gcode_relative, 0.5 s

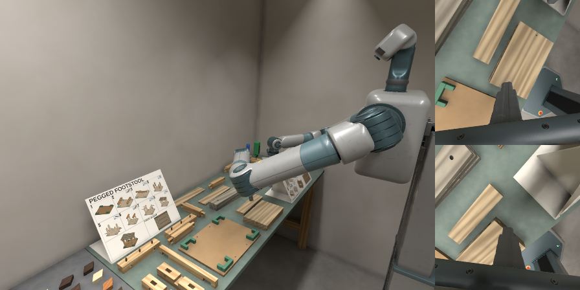R 580 -214 135, -2 10 -99, -82 -58 -4, 0. L 582 21 149, -12 -22 -97, -79 -57 23, 0. Base. Camera 27 1078 823, 57 -77 -31, -80 -60 1

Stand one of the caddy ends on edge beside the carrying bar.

T1 G91 G1 X3.2 Y3.9 Z-32.3 A0.5 B-0.5 C0.5 S0.0
T2 G91 G1 X-0.1 Y29.2 Z-10.3 A0.9 B-0.1 C18.8 S0.1
